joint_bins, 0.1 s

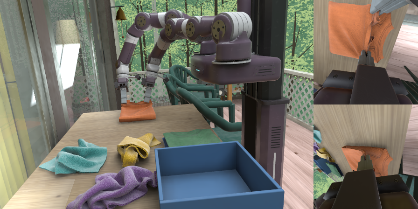R joints 24 63 12 76 40 52 -56, 487 -256 65, 1 55 -83, 1 -83 -55, 3. L joints -64 86 -12 55 156 -60 -102, 365 -255 63, 27 25 -93, 4 -97 -24, 4. Torso joints 765. Base. Camera 357 1016 373, -3 -97 -26, -100 5 -8

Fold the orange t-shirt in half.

129 131 128 125 127 129 128 0 127 136 126 115 129 121 126 0 128 128 128 128
